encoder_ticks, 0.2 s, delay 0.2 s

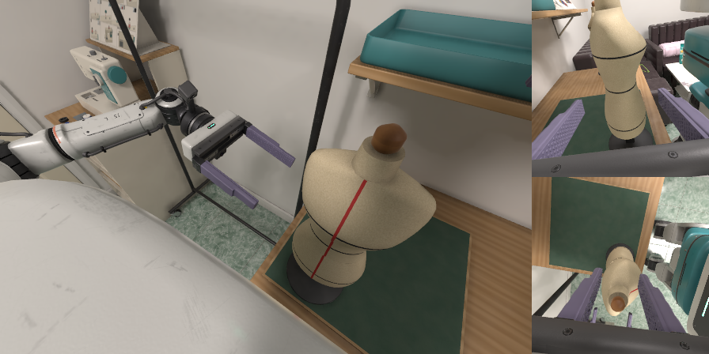R joints 158 11 -121 80 -25 96 144, 358 -50 520, 0 0 -100, -100 1 0, 56. L joints 6 71 -11 112 -36 69 -81, 355 178 286, -3 -97 -26, -100 3 0, 114. Torso joints 401. Base. Camera 135 43 587, 55 36 -75, 55 -83 0
3844,2175,676,2962,1765,3145,3690,56,2116,2854,1927,3321,1633,2834,1130,114,401,0,0,2048

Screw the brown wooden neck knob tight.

done
